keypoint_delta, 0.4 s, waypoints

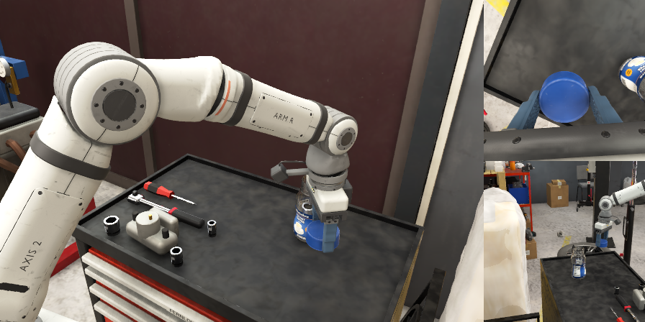R 158 487 614, 4 100 4, -10 -3 99, 63. Camera 1621, 0 47 88, 100 0 0

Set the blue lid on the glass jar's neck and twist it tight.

R490433639544499539507493509
